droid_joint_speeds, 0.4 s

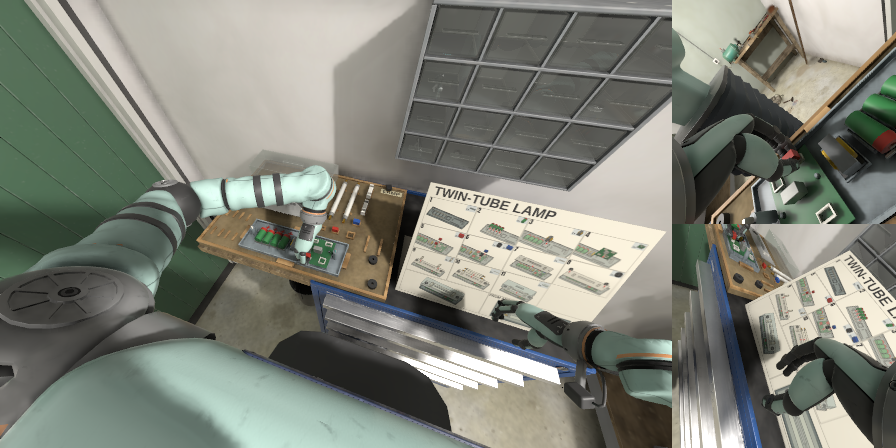R joints 19 98 -55 141 45 -34 53, 281 -281 1060, 0 0 -100, 82 57 0, 37, tips 13 15 104, 20 64 106, 5 64 105. L joints 50 47 -62 98 140 -127 -75, 335 195 1022, 6 -1 -100, 100 2 6, 6, tips 13 -31 104, 20 -49 105, 6 -50 105. Torso joints 435. Base. Head 18 52. Camera 64 22 1560, 58 19 -79, 31 -95 0

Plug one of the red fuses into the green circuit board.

[0.00, 0.00, 0.00, 0.00, 0.00, 0.00, 0.00, 0.54, 0.000, 0.000, 0.000, 0.000, 0.000, 0.000, 0.000, 0.000, 0.000, -0.02, -0.01, 0.00, -0.01, -0.02, 0.00, -0.01, 1.00, 0.001, -0.006, -0.004, 0.001, 0.002, -0.002, 0.000, 0.000, 0.000, 0.000, 0.000, 0.000, 0.000, 0.00, 0.00]
